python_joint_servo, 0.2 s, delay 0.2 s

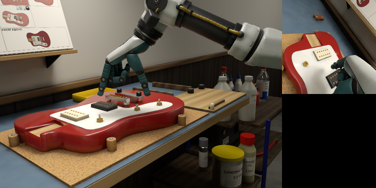R joints 35 -8 81 -3 -80 -6, 612 -159 108, 0 0 -100, 99 14 0, 72, tips 15 -12 123, 15 106 124, 6 43 74, -10 40 66, -22 39 59. Torso joints 441. Base. Camera 377 440 258, 29 -93 -24, -96 -29 -4
arm.servo_j([0.608, -0.139, 1.421, -0.056, -1.388, -0.112])
arm.gripper.move(0.072)
arm.move_thumb(0.015, -0.012, 0.123)
arm.move_index(0.015, 0.106, 0.124)
arm.move_middle(0.006, 0.043, 0.074)
arm.move_ring(-0.010, 0.040, 0.066)
arm.move_little(-0.022, 0.039, 0.059)
torso.move(0.441)
base.move(0.000, 0.000, 0.000)

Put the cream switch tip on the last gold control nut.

arm.servo_j([0.558, -0.085, 1.522, 0.026, -1.442, -0.162])
arm.gripper.move(0.047)
arm.move_thumb(0.015, 0.007, 0.124)
arm.move_index(0.015, 0.091, 0.125)
arm.move_middle(0.006, 0.044, 0.074)
arm.move_little(-0.021, 0.039, 0.059)
